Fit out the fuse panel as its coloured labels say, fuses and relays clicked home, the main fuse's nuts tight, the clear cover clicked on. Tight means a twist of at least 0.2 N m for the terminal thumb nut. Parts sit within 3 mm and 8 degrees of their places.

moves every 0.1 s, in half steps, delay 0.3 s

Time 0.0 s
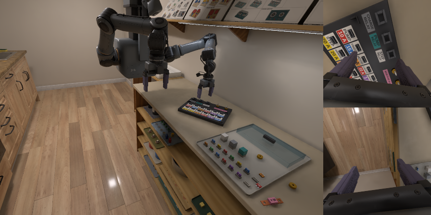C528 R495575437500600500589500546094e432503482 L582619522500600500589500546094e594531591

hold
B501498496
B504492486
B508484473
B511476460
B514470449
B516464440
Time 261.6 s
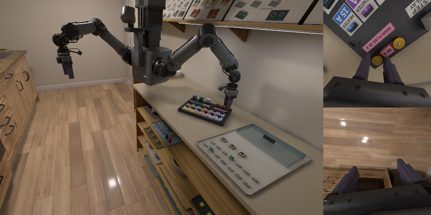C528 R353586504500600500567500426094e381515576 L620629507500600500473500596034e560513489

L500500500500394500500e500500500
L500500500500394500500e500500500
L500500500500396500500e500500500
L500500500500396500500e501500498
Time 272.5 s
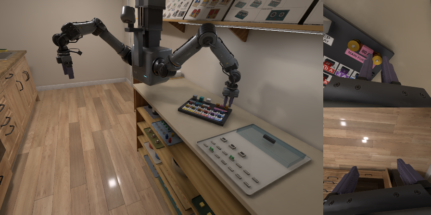C528 R353586504500600500567500426094e381515576 L621629507500600500593500464024e560515486

L500500500500606500500e500500500
L500500500500606500500e500498500
L500500500500606500500e500498500
L500500500500604500500e498500499
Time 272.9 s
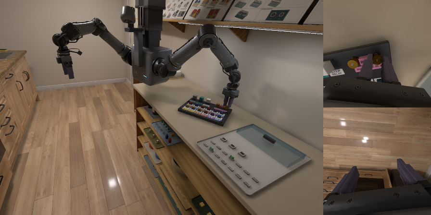C528 R353586504500600500567500426094e381515576 L621629507500600500539500408024e560515486

L500500500500606500500e498500499
L500500500500606500500e498500499
L500500500500606500500e498498499
L500500500500606500500e500498500
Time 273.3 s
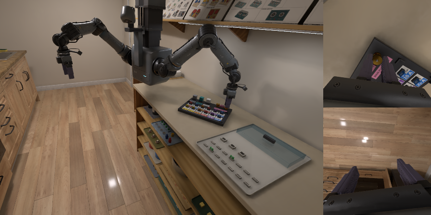C528 R353586504500600500567500426094e381515576 L621629507500600500461500408024e560515486

L500500500500606500500e500498500
L500500500500606500500e498500499
L500500500500604500500e497500500
L500500500500606500500e499498502
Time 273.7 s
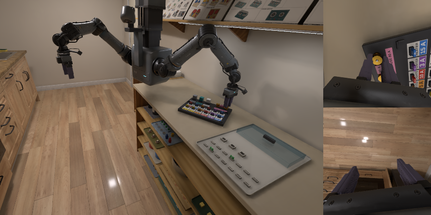C528 R353586504500600500567500426094e381515576 L621629507500600500406500465024e560515486

L500500500500606500500e500498500
L500500500500606500500e500500500
L500500500500606500500e500500500
L500500500500606500500e500500500
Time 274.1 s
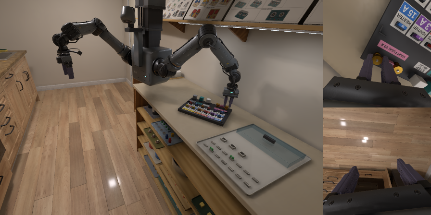C528 R353586504500600500567500426094e381515576 L620629507500600500410500544024e560515486

L500498500500606500500e500500500
L500498500500598500510e500500500
L500498500500560500509
L500498500500520500500
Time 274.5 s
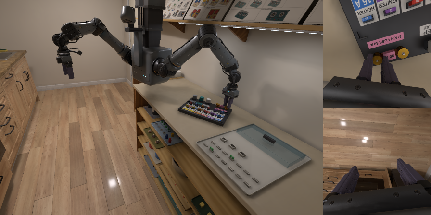C528 R353586504500600500567500426094e381515576 L621629507500600500469500595024e560515486

hold
hold
hold
L500502500500492500500
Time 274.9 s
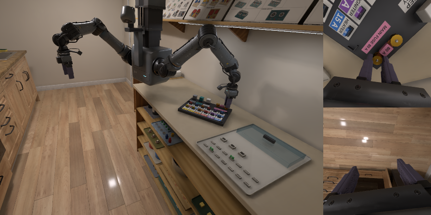C528 R353586504500600500567500426094e381515576 L621629507500600500506500600031e560515486

L500502500500456500500
L498500499500416500500
L500500500500398500500e499476539
L500500500500394500500e499484529
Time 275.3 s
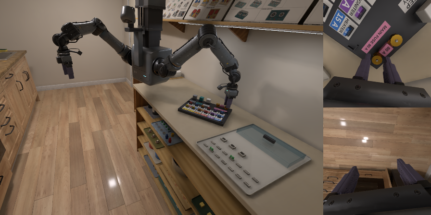C528 R353586504500600500567500426094e381515576 L621629507500600500498500600033e560514487

L500500500500394500500e501494513
L500500500500396500500e500500500
L500500500500396500500e500500500
L500500500500394500500e500500500
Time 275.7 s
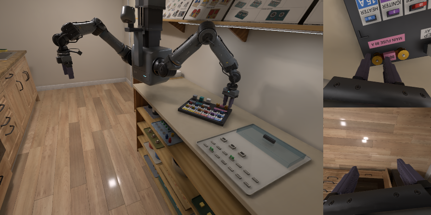C528 R353586504500600500567500426094e381515576 L620629507500600500429500571033e560511492

L500498500500394500500e500500497
L502500501500394500500e499498502
L500500500500394500500e500500500
L500500500500394500500e499500502
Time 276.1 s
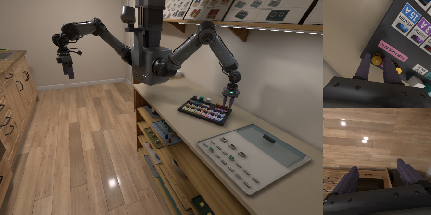C528 R353586504500600500567500426094e381515576 L620629507500600500400500499033e560511492

L500500500500394500500e498500499
L500500500500394500500e500500497
L500500500501394498500e499496502
L500500500500396500500e498500499
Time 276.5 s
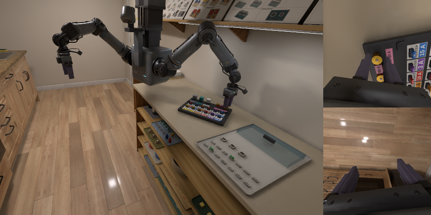C528 R353586504500600500567500426094e381516576 L620629507500600500440500420033e560511493

L500500500500396500500e500500500
L502500501500394500500e500500500
L500500500500394500500e501500498
L500500500500394500500e500498503
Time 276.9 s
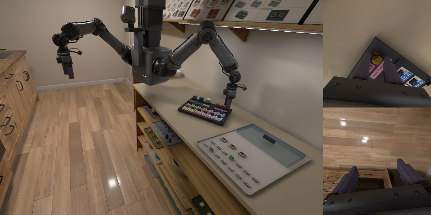C528 R353586504500600500567500426094e381515576 L620629507500600500505500400033e560511493

L500500500500394500500e498500499
L500500500500394500500e499500502
L500500500500396500500e500500500
L500500500500396500500e501500498
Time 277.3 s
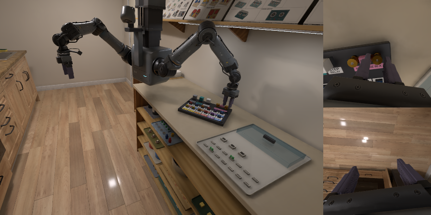C528 R353586504500600500567500426094e381515576 L620629507500600500576500435033e560511493

L500500500500394500500e500498503
L500500500500400500500e500496507
L500500500500440500500
L500500500500480500500
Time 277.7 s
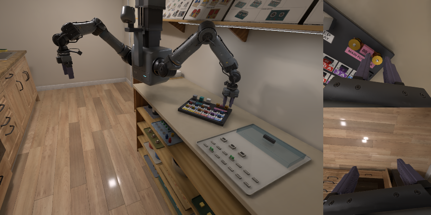C528 R353586504500600500567500426094e381515576 L620629507500600500600500509033e560511493

hold
L500500500500500500467
hold
hold
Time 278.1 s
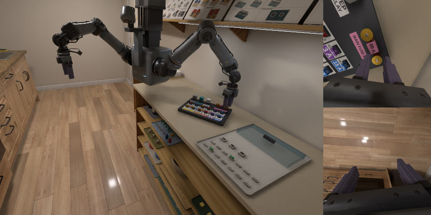C528 R353586504500600500567500426094e381515576 L620629507500600500589500545033e560510494

hold
hold
hold
hold
hold
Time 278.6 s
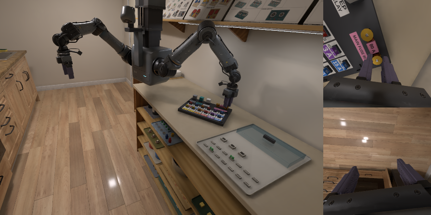C528 R353586504500600500567500426094e381515576 L620629507500600500589500545024e560510494

L500500500500546500500
L500500500500590500500e500518466
L500500500500604500500
L498500499500606500500
L498500499502606501500e499514480
L498500499502604501500e499506492
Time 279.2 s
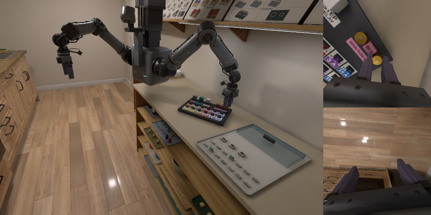C528 R353586504500600500567500426094e381515576 L621629507500600500600500503024e560513489

L498500499500606500500e498500499
L502500501500606500500e500500500
L502500501500606500500e500500500
L502500501500606500500e500500500
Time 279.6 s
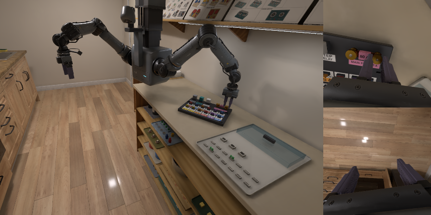C528 R353586504500600500567500426094e381515576 L620629507500600500572500430023e560515486

L502500501500604500500e500500500
L500500500498604499500e500500500
L501500498498606499500e500500500
L501500498500606500500e500498500
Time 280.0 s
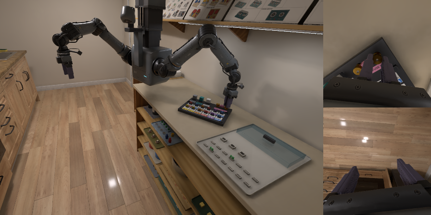C528 R353586504500600500567500426094e381515576 L620629507499600500499500400023e560515486

L501500498500606500500e500498503
L501500498500606500500e500500500
L501500498500606500500e500500500
L501500498500606500500e500500500
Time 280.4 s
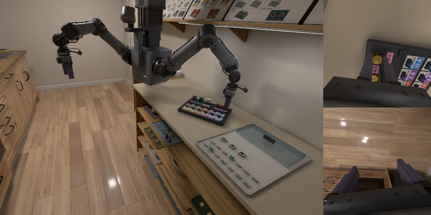C528 R353586504500600500567500426094e381515576 L620629507500600500428500431023e560515486

L500500497500606500500e500500500
L500500497500606500500e500500500
L500500497499606502500e500500500
L498500499499606502500e500500503
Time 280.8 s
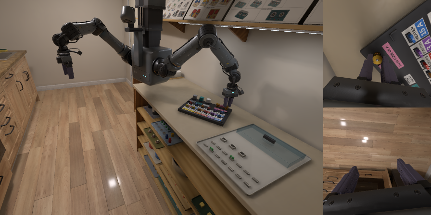C528 R353586504500600500567500426094e381515576 L621629507500600500400500504023e560515486

L498500499499606502500e499498502
L498500499500606500500e499498502
L498500499500606500500e500498500
L498500499499598502510e500498500
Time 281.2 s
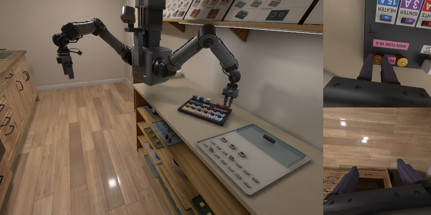C528 R353586504500600500567500426094e381515576 L621629507500600500434500575023e560515486

L497500500500560503500
L497500500500522500500
L497498500500504500500
hold
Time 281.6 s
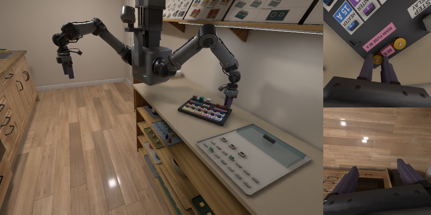C528 R353586504500600500567500426094e381515576 L621629507500600500502500600023e560515486

hold
L500500500500492500500
L500502500500454500500
L500502500500414500500e501480533
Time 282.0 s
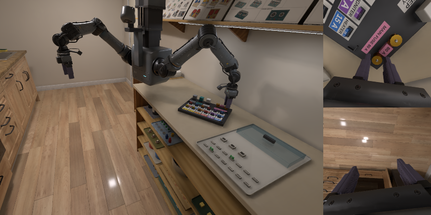C528 R353586504500600500567500426094e381515576 L620629507500600500506500600033e560515486

L500500500500398500500
L500498500500396500500e498486523
L500500500500394500500e499494512
L500500500500394500500e500500500
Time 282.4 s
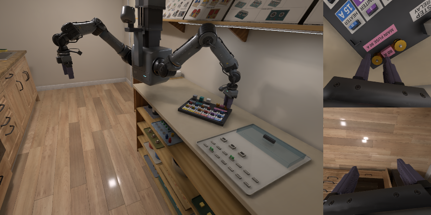C528 R353586504500600500567500426094e381515576 L620629507500600500463500593033e560512491

L500500500500394500500e500500500
L500500500500394500500e500500500
L500500500500394500500e500502497
L502500501500396500500e499498502
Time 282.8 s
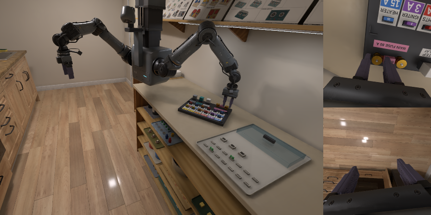C528 R353586504500600500567500426094e381515576 L620629507500600500407500538033e560511492

L500500500500396500500e500500500
L500500500500394500500e500498500
L500500500500394500500e500500500
L500500500500394500500e500500497
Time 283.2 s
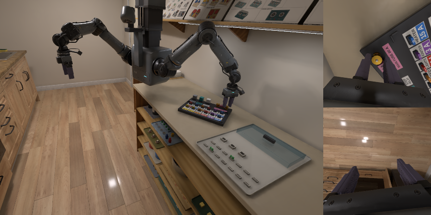C528 R353586504500600500567500426094e381515576 L620629507500600500409500460033e560511493

L500500500500394500500e499498502
L500500500500394500500e498500499
L500500500500394500500e500500500
L500500500500396500500e500498500
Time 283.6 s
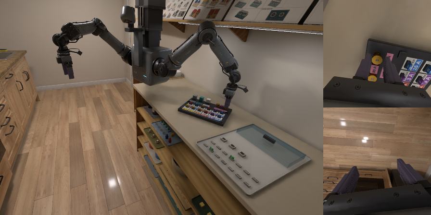C528 R353586504500600500567500426094e381515576 L620629507500600500466500406033e560511493

L500500500500394500500e500500497
L500502500500394500500e499500502
L500500500500396500500e500500500
L500500500500394500500e499498502
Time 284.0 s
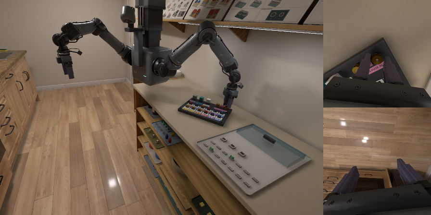C528 R353586504500600500567500426094e381515576 L620629507500600500544500410033e560511492

L500500500500394500500e500500500
L500500500500394500500e501502498
L500500500500394500500e500498503
L500500500500402500500
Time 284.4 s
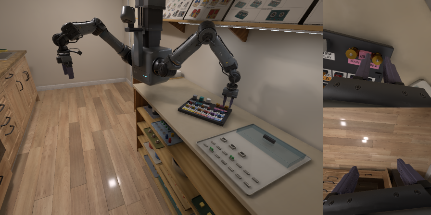C528 R353586504500600500567500426094e381515576 L620630507500600500595500470033e560511493

L500500500500440500500
L500500500500480500500
hold
L500500500500500500467
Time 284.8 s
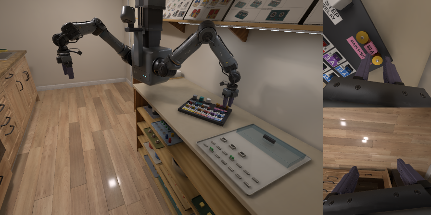C528 R353586504500600500567500426094e381515576 L620629507500600500591500542033e560510495

hold
hold
hold
hold
hold
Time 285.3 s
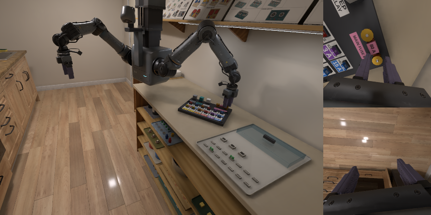C528 R353586504500600500567500426094e381515576 L620630507500600500589500545033e560510496

hold
hold
L500500500499542502500
L500500500500582500500e499516470
L500500500502596501500
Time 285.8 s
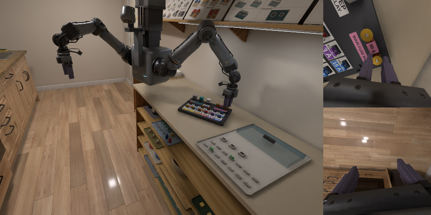C528 R353586504500600500567500426094e381515576 L620630507501600500589499545024e560510496

L498500499502596501500
L498500499500596500500
L498500499500598500500
L498500499500598500500e500506490
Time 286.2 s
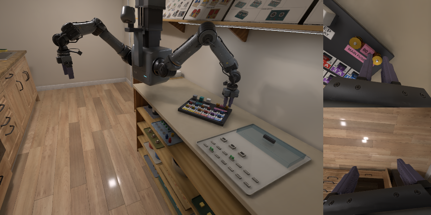C528 R353586504500600500567500426094e381515576 L621630507500600500598500480024e560513489

L498500499500598500500e500498500
L498500499500596500500e500498503
L498500499500596500500e499500502
L498500499500598500500e499500502
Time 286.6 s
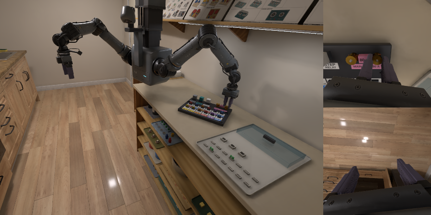C528 R353586504500600500567500426094e381515576 L621630507500600500558500418024e560515486

L498500499500598500500e500500500
L498498499502596501500e502500501
L497498500502598501500e502500501
L498498499500598500500e500500500
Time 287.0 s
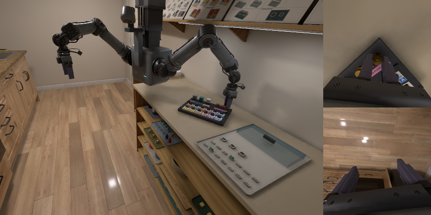C528 R353586504500600500567500426094e381515576 L621630507501600500488500401024e560515486

L500498500500590500500e500500500
L500498500500556500500
hold
hold
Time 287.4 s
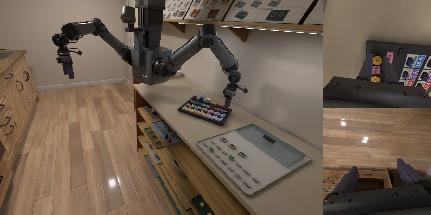C528 R353586504500600500567500426094e381515576 L621630507500600500425500433024e560515486

L498498499502500501500
hold
hold
L499498502500516500500e499496504
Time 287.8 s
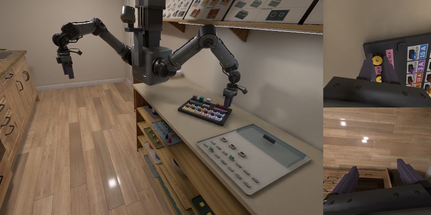C528 R353586504500600500567500426094e381515576 L621630507500600500420500440024e560515486

L499498502500532500500
L500498500500536500500e500498503
L500498500500536500500
L500498500500538500500e499498502
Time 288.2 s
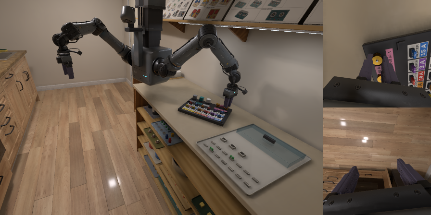C528 R353586504500600500567500426094e381515576 L621630507500600500413500450024e560515486

L499498502500538500500
L499498502500536500500e499498502
L500498500500536500500
L500498500500538500500e499498502
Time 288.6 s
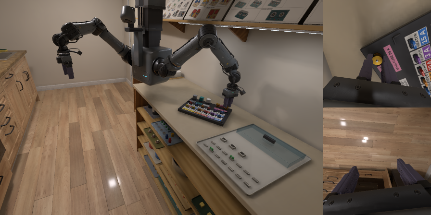C528 R353586504500600500567500426094e381515576 L621630507500600500403500476024e560515486

L500498500500538500500
L500498500500536500500e499498502
L499498502500536500500
L500498500500536500500e499498502
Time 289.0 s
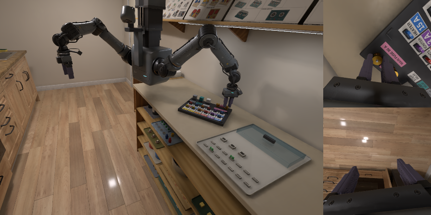C528 R353586504500600500567500426094e381515576 L621630507500600500400500505024e560515486

L500498500500536500500
L500498500500538500500e499498502
L500498500500538500500
L500498500500538500500e499498502
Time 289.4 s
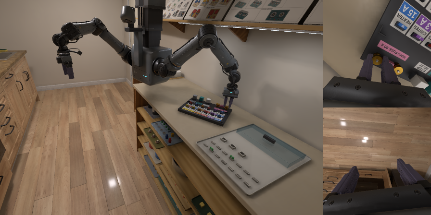C528 R353586504500600500567500426094e381515576 L621630507500600500405500532024e560515486

L500498500500538500500e498496503
L500498500500538500500
L500498500500536500500e498500499
L500498500500528500500
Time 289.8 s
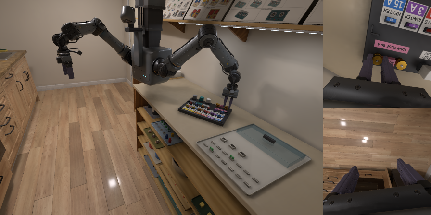C528 R353586504500600500567500426094e381515576 L620630507500600500418500557024e560515486

L500498500500518500500
L500498500500514500500e499498502
L500498500500514500500
L500500500500514500500
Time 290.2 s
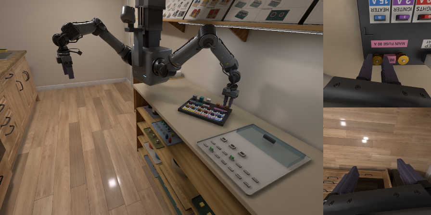C528 R353586504500600500567500426094e381515576 L620630507500600500431500572025e560516486

L500500500500514500500e499498502
L500500500500524500500
L500500500500534500500e497498500
L500500500500536500500
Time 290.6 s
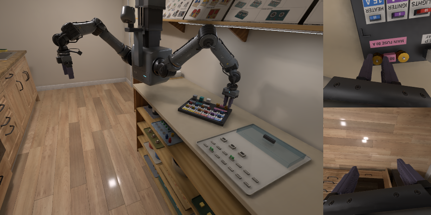C528 R353586504500600500567500426094e381515576 L620630507500600500440500580024e560515486

L500500500500536500500e499498502
L500500500500536500500
L498500499500536500500e500498500
L500500500500540500500
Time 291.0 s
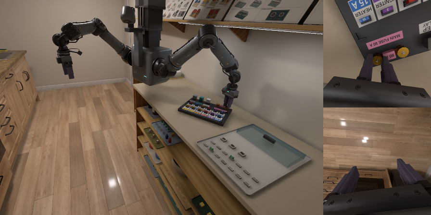C528 R353586504500600500567500426094e381516576 L621630507500600500462500592023e560515486

L500500500500538500500e500498500
R500500500 L500500500500488500500e499498502
hold
hold
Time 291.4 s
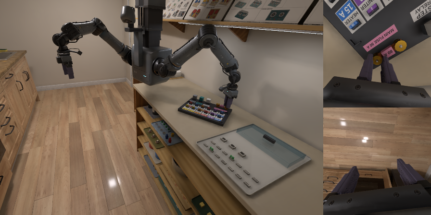C528 R353586504500600500567500426094e381515576 L620630507500600500487500599024e560515486

hold
hold
L500500500500512500500
L500500500500524500500e500498503
L500500500500532500500
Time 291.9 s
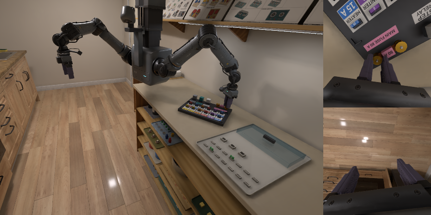C528 R353586504500600500567500426094e381515576 L620630507500600500477500597023e560515486

L500500500500534500500e499500502
L500500500500522500500
hold
L500500500500504500500
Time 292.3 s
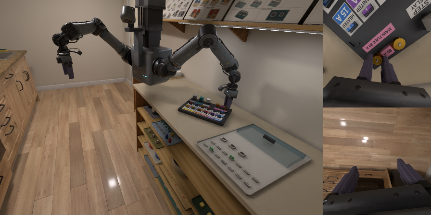C528 R353586504500600500567500426094e381515576 L621630507500600500496500600024e560515486

hold
L500500500500502500512
hold
hold
hold
